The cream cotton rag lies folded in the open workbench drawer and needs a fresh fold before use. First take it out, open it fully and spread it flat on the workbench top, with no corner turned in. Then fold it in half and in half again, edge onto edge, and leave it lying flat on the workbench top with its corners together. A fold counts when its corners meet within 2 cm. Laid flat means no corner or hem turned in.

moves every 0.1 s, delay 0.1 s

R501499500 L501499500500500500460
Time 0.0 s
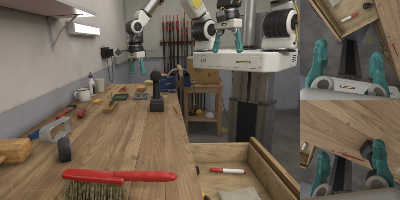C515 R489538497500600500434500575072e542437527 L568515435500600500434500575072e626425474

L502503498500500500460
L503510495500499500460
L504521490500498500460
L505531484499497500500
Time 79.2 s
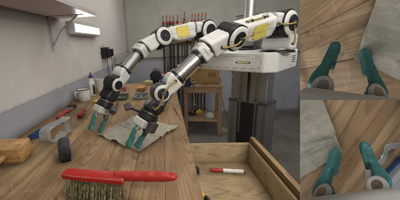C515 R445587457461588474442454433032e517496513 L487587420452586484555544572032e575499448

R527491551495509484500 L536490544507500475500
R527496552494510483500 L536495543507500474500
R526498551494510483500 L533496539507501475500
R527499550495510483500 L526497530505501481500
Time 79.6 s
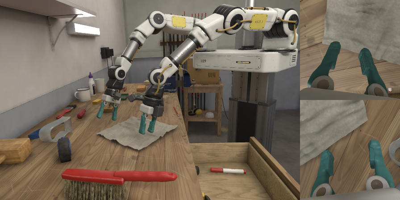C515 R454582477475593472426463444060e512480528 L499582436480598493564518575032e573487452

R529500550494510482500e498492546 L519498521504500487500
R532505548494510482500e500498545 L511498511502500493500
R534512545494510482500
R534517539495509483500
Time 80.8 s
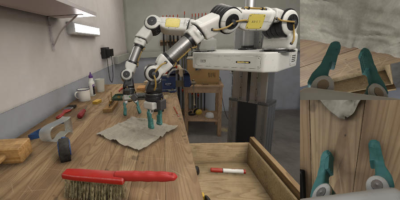C515 R478592515511592461404500472060e511481563 L506581446500600499567501575032e572487455

L498500506502499501497
L493500514503497504500
R501499500 L487500524505494507500
L481500533507492510500
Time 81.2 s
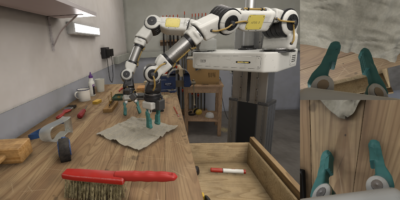C515 R478592515511592461404500472060e511481563 L504582449497600502564501577030e572488456

L477501540508490512500
L474501544509490514500
L473501546510489514500
L473500546510489514500
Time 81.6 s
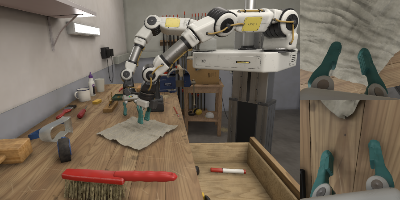C515 R478592515511592461404500472060e511481563 L492583465479597511553502585029e570489460

L474500545510489514500
L475502542509490514500
L480509533507492511500
L488516523505495508500
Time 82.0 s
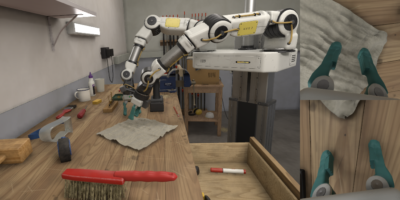C515 R478592515511592461404500472060e511481563 L480584483459590518540500592029e568494467

L495518511
L500516503
L502512500
L502508500
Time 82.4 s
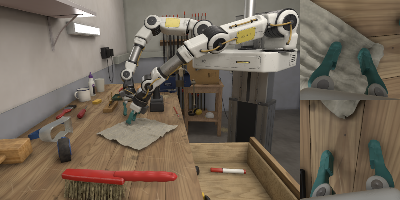C515 R478592515511592461404500472060e511481563 L478591487454587519537499593029e569504472

L502503500
hold
L502502500500500500500
hold
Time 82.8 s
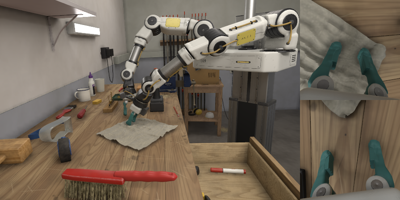C515 R478592515511592461404500472060e511481563 L478592487454587519537500593029e569507472

hold
L503503499500500500490
L504504499500500500490
L504502499500500500490
L504498499
L503491499499501499500
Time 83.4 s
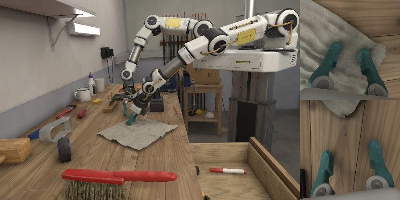C515 R478592515511592461404500472060e511481563 L478592487453586519536500593029e569506472

L503484499499502499491
L505479497497507497481
L507478495495512494500
L508477493492516492500
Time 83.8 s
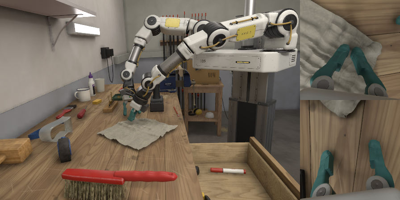C515 R478592515511592461404500472060e511481563 L479587486456588519540501592000e568500470

L509478492491518491500
L508481493493516493500
L507487495495512495500
L505492497497506497500
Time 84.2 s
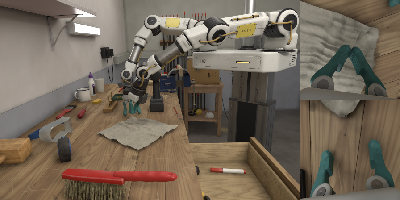C515 R478592515511592461404500472060e511481563 L481579483470594518560504580000e568496470

hold
hold
hold
L501502501502497502534
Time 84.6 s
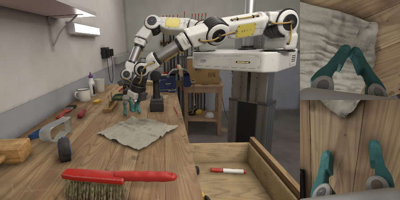C515 R478592515511592461404500472060e511481563 L482577483474595517565504576000e568496470

L499505503503493504500
L496510506506488506500
L495515508508483508500
L495520508509482509500
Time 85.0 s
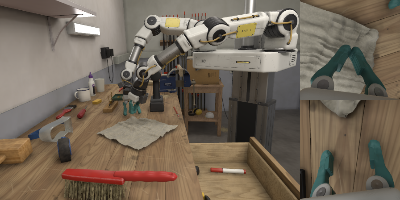C515 R478592515511592461404500472060e511481563 L480580484466592519555503584004e568496470

L495523507508483508500
L498522504505490505500
L501517501502496503500
L502512500
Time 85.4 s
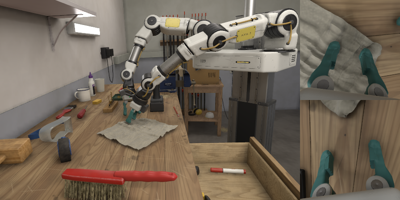C515 R478592515511592461404500472060e511481563 L478590487454587519538500593034e568502471

L502508500500500501466
L502503500500500500500
hold
hold
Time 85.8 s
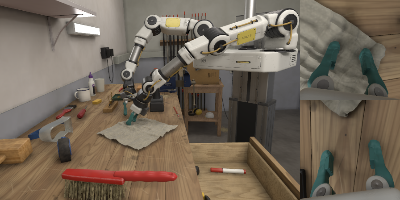C515 R478591515511592461404500472060e511481563 L478592487453586519537500593031e569506472

hold
hold
hold
hold
hold
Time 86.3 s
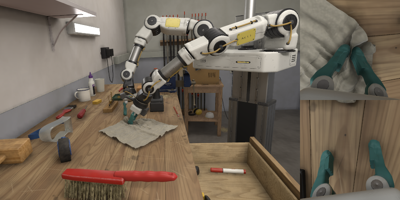C515 R478592515511592461404500472060e511481563 L478592487453586519537500593002e569506472

hold
L502499500
L502496500
L502492499
L502485499499501500500
L503480498498503499500
L506479497496508496500
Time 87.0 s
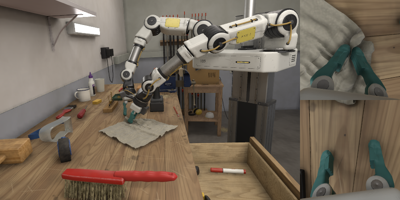C515 R478592515511592461404500472060e511481563 L478590487454587519538500593002e569502471

L508480495494513493500
L509481493492517492500
L509482492492518492500
L508487494494514493500
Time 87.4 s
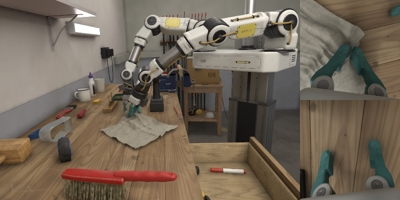C515 R478592515511592461404500472060e511481563 L480582485464591518552504585002e568497470

L506490496495510495500
L504495498
L503497499499502499500
hold
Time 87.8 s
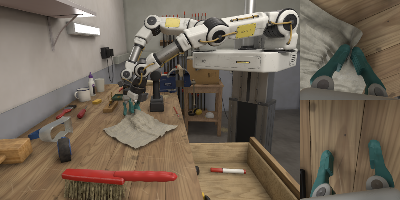C515 R478592515511592461404500472060e511481563 L482578483473595517565505576002e568497471

hold
hold
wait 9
R499498494500497500470
R497496487500494500500
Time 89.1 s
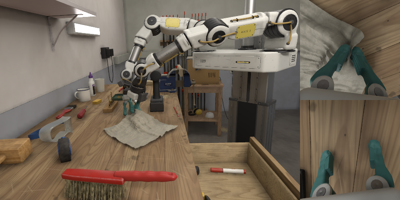C515 R478592515511592461404500471060e511481563 L482578483474595517565504576002e568497471

R494494476501490501500
R492492467501486501500
R491491462502483501500
R490491464502484501500
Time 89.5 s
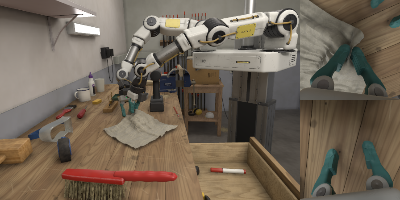C515 R475589504517592465410500456030e509483556 L482578483474595517565504576002e568497471

R493493472501487501500
R496495482500492501500
R499497491500496501500
hold
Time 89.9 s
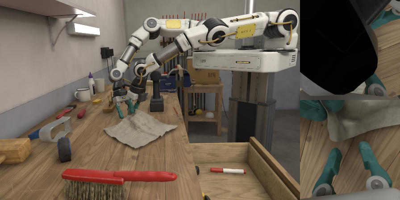C515 R472587494522593469418500442030e508486546 L482578483474595517565504576002e568497471

hold
hold
L503499500502497500500
L503499500505493500500
L504499500510488500500
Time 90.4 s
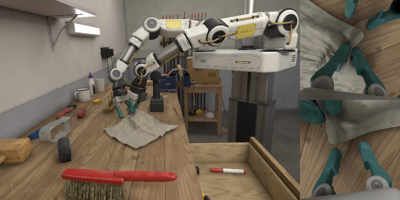C515 R472587493521593469419500442030e508486545 L482578483474595518564503577002e568497470

L505499500513483499500
L506498500516480499500
L506498500517479499500
L505498499517478499500
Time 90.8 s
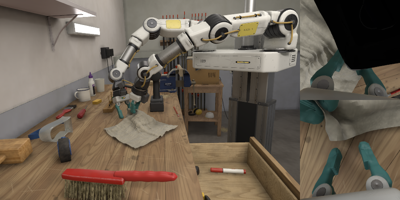C515 R472587493521593469419500442030e508486545 L483578483469591527546489588002e569494465

L505499500517478499500
L505499500517478499500e506500478
L505498500517479499500
L504498499516479499500
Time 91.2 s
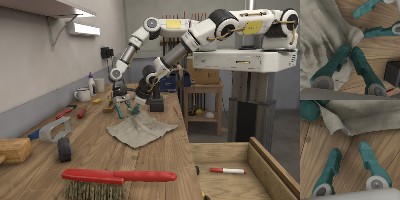C515 R472587493521593469419499442030e508486545 L484578483459584537516467593002e571491457

L505499499515481499500
L504499500512485499500
L503499500508490500500
L502499500504495500500
